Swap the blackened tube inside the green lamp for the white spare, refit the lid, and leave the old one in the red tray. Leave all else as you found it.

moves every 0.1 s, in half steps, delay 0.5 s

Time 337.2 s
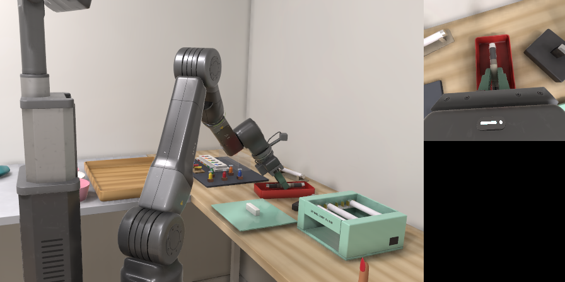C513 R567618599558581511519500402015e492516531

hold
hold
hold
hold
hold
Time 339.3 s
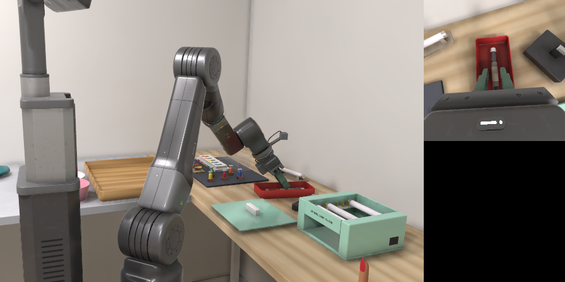C513 R567615599558581511519500402027e492516530

R513484565534542545500
R513486563534542547508
R515488566534542547500
R517490574534540545500
R519492578532540543500
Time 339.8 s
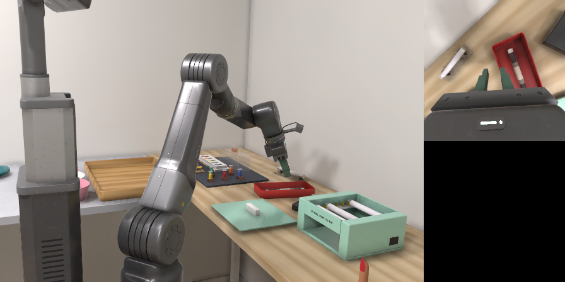C513 R571609614535592518487524404027e497520535

R518492574529536542500
R516496558523528531500
R513498540517520519500
R505498519510510511500
hold
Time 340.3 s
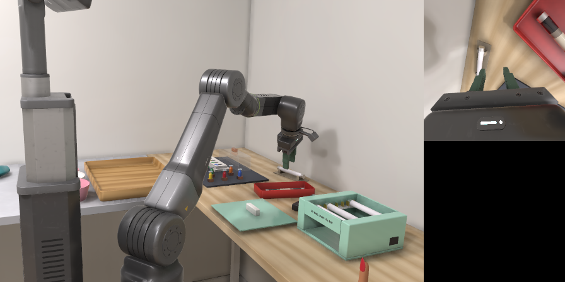C513 R575606633505592539440534428040e509530543

R498498498
hold
hold
R500498498
R500506502500500500490
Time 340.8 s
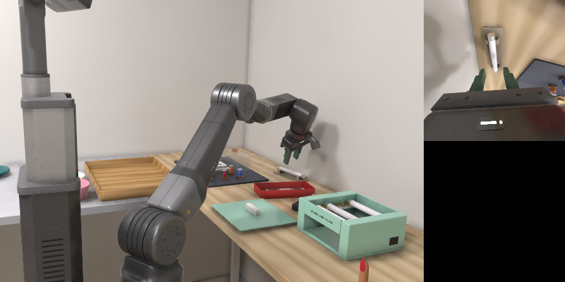C513 R578606645495585553420529447040e517540548

R501522508
R504538512500500500485
R507548515
R506548513
R504538510
R503520506
R500506502
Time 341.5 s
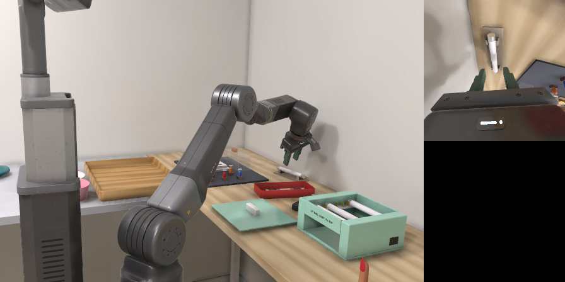C513 R579608646495585553421529447040e517541549

R500500498
R499498496502498500475
hold
R500496498500500500500
hold
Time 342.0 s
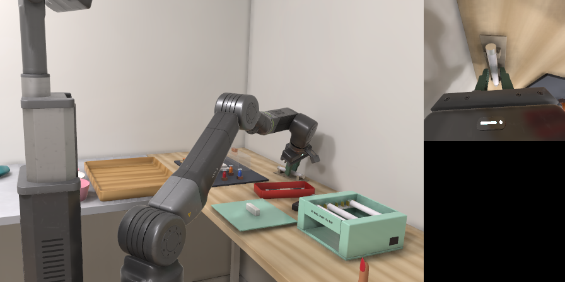C513 R580619650495585553421529446025e520547554

R498498498
hold
hold
hold
R500478498
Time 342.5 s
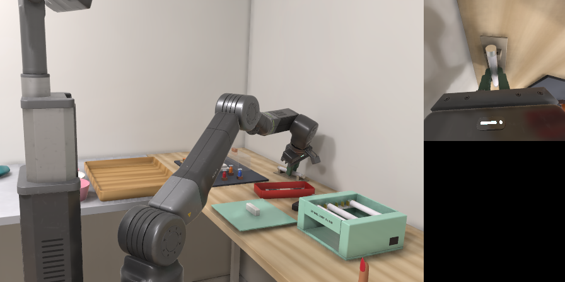C513 R580619650495584553421529446015e520547553

R499462494
R502462477
R505472457500502500500
R508474428
R512472401498502502500
R515468386498504502500
R515468384498504502500
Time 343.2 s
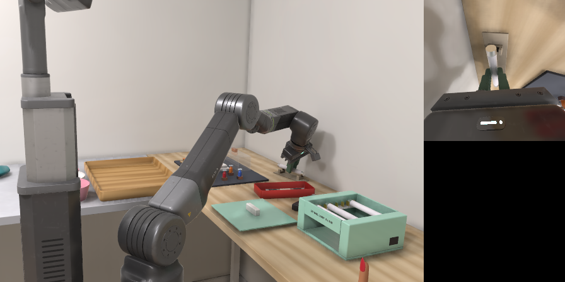C513 R580616650495584553421529446015e519546553

R515466384498504502500
R515464382496504503500
R515462382496504503500
R515462384497506505500
R517462386499506504500
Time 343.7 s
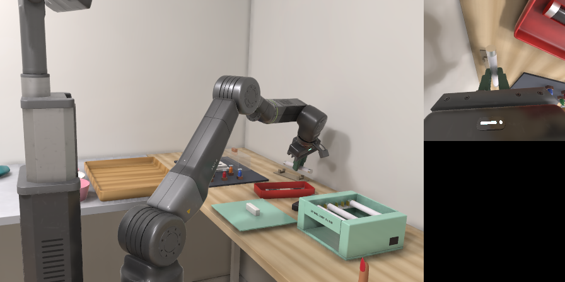C513 R583608629495585553419528448015e518532539

R515464384499506504500
R515468382497506505500
R515472382497506505500
R515478382496506503500
R514484380496506503500
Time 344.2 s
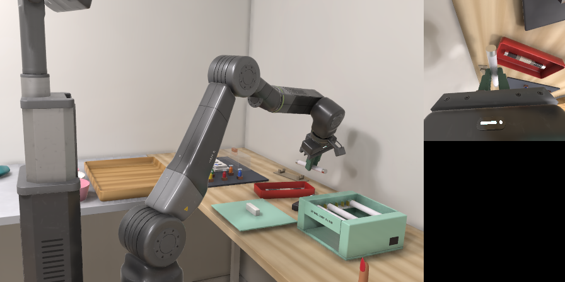C513 R587599597495585552416525451015e514519520

R514492378497506505500
R514498378499506504500
R512504380498504502500
R510508381498504500500
R511512387498504500500
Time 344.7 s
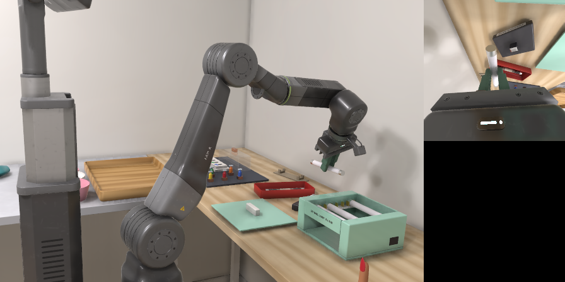C513 R592591566495586551413522456015e511512504

R511516397498502502500
R507516422
R504514449498502500500
R500506476
R499500492498500500500
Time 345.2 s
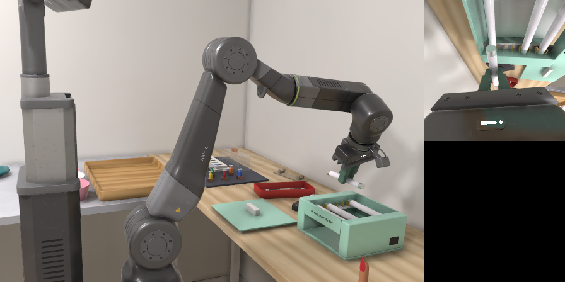C513 R595591533496586550410519460015e510510492

hold
hold
hold
hold
hold
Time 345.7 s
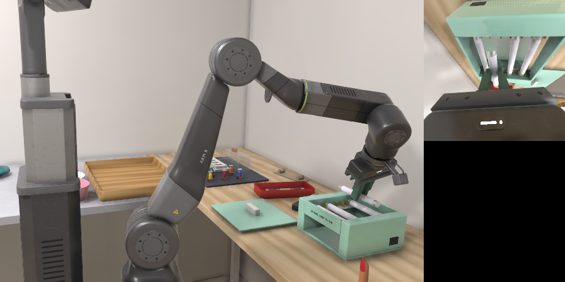C513 R597595514496587550409517462015e512511487

R496500503
hold
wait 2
R496516501
R494534501
R496540501
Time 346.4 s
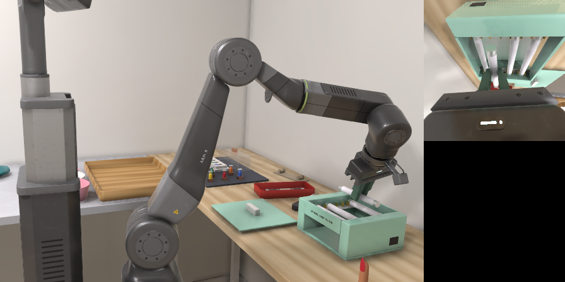C513 R597595514495587549409517461015e512511487

R498536500
R498530500
R498524500
R498518500
R498516500
R498514498
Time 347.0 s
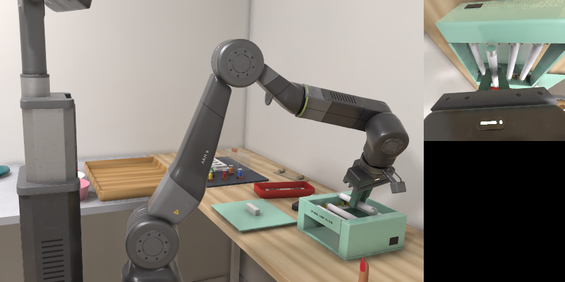C513 R597601515495587549409517461015e514511487

hold
hold
R496508501
R496502501
R496498501
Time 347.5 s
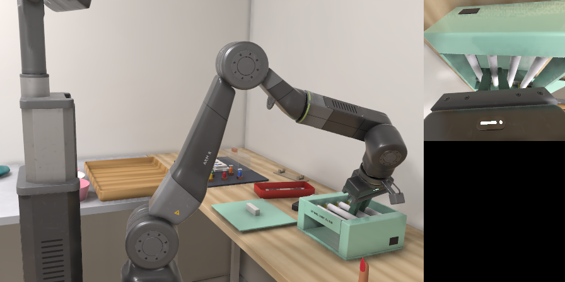C513 R597607515496587549410518461015e516512488

R498494500
hold
hold
R498498500500500500500
hold
hold
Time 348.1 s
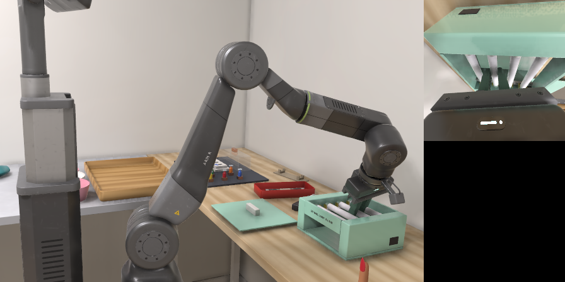C513 R597607515496587549409518461015e516512488

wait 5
R498498500500500500510
R498498500500500500509
hold
hold
hold
hold
R498494498
R493474497
R488456498
R482454501497494496500
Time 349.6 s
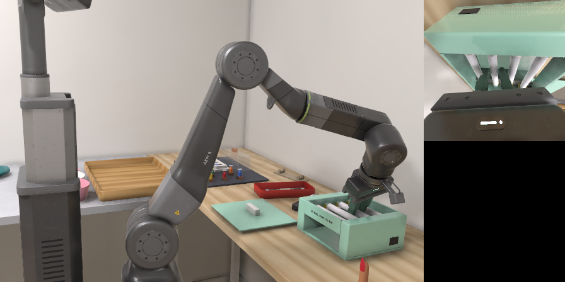C513 R597606515496587549409517461024e516512488

R471462509494486489500
R449468521488474478500
R426470531480462467505
R411470537477452459500
R408472542474448456529
R406480542474446454500
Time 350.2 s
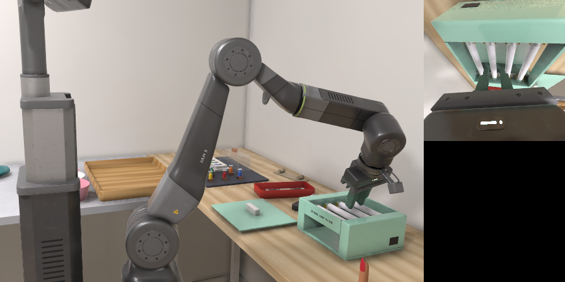C513 R595599514496587549410518460024e512510487

R406492542474446454527
R408514544474448456500
R408532546476448455517
R411538547476446455500
R411536547474448456500
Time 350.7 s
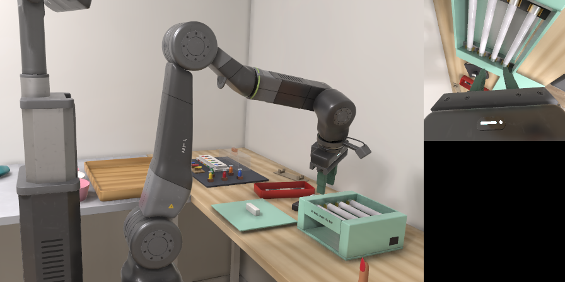C513 R575591523510594533440532427050e485503487

R415534547477450457500
R422530543479454461500
R443526534485464470500
R463520522489476482500
R484510511495490493500
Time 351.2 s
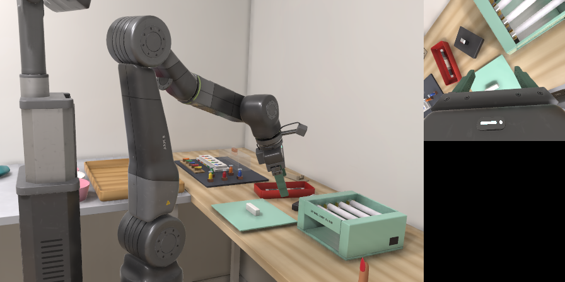C513 R550596535537590521498524403090e463502474

hold
hold
hold
R502500500
hold
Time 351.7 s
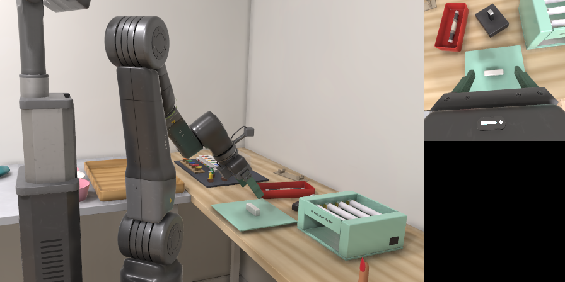C513 R532603546556579524538500408090e464502468

R504502499
hold
hold
hold
R504518501500500500490
R509536505500500500486
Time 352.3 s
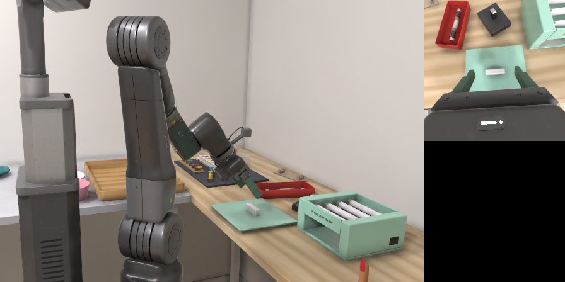C513 R532604546557579524539500408090e465502469

R511550506
R513554504
R511548502
R507534503
R502516502
R500506500
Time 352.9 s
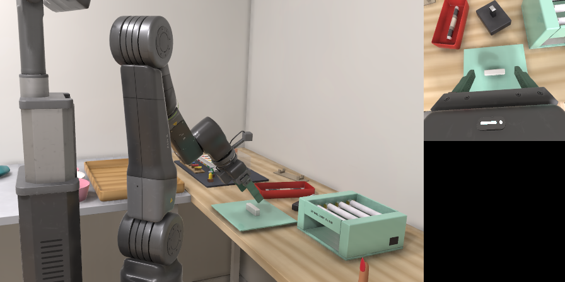C513 R533608546557579524539500408085e466502474

hold
R500500500500500500470
R500498500
hold
hold
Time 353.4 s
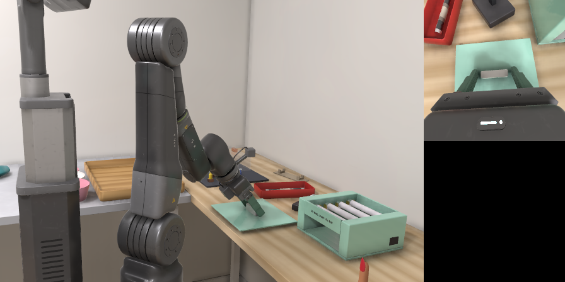C513 R535618547557579523539500408076e472501486

hold
hold
hold
hold
R500478498
R496452499
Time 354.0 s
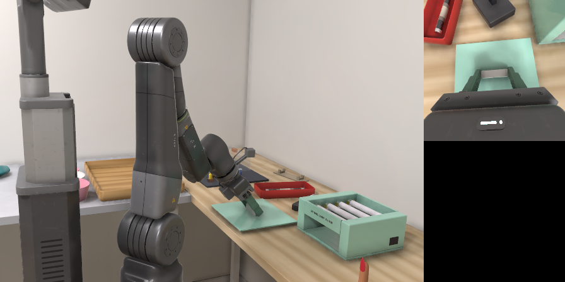C513 R535618547557579524539500408060e472501486

R487426508
R485408519
R513402518
R552406509
R584420492
R599436475
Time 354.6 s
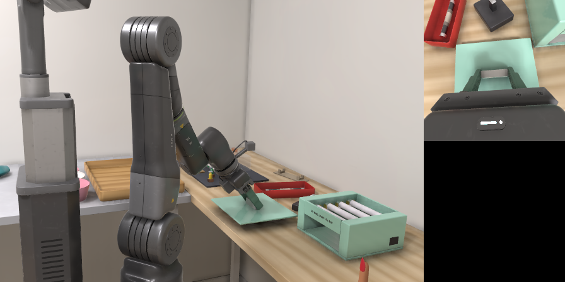C513 R534612547556579524539500408060e469501481

R606454456500500498500
R606472444
R605488434500500498500
R604500428
R599508423
